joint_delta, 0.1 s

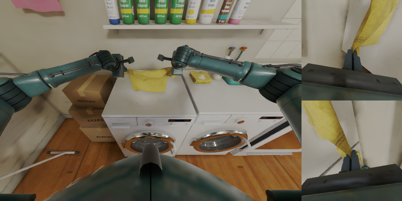R joints 88 30 -87 89 39 -71 -20, 667 -140 1076, 79 -9 -60, 60 -2 80, 2. L joints 84 37 -84 87 45 -55 -31, 682 160 1054, 79 -11 -61, -61 0 -79, 3. Torso joints 426. Base. Head 0 45. Camera 111 0 1356, 71 0 -71, 0 -100 0

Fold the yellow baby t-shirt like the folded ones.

R478525487569441484553498 L473526498559430501555497 B500500500
